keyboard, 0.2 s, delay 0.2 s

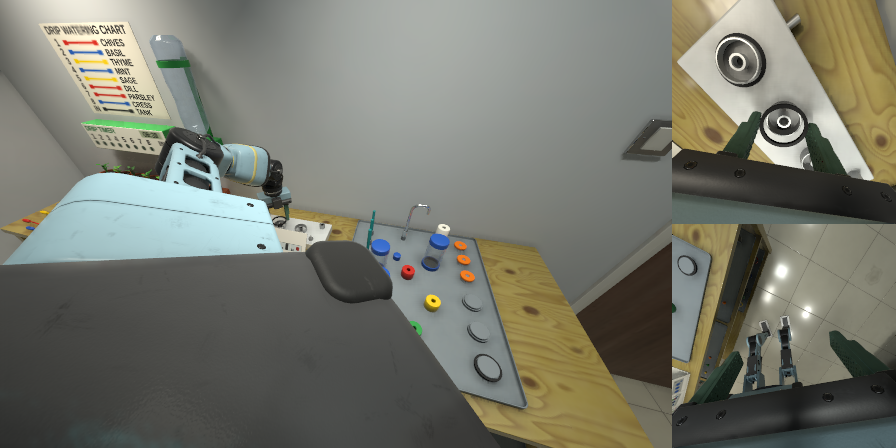R 292 259 -139, 0 100 0, 41 0 -91, 110. L -223 539 688, 0 100 -1, 89 0 46, 57. Base. Head 66 39. Camera 607, 0 63 77, 100 0 0

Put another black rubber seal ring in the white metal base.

L> d1 f4 s1 x5
